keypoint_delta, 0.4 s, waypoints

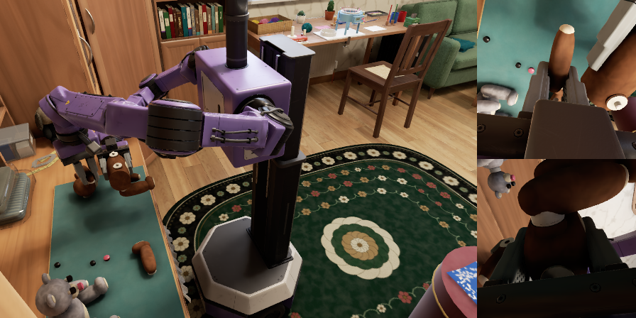R -348 584 701, 42 -1 -91, 91 2 42, 56. L -400 552 641, 0 100 0, 76 0 65, 20. Base. Camera 757, 0 61 79, 100 0 0

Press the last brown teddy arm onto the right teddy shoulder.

R500500500509499505492499497 L518453533489499469511500530 B500500500
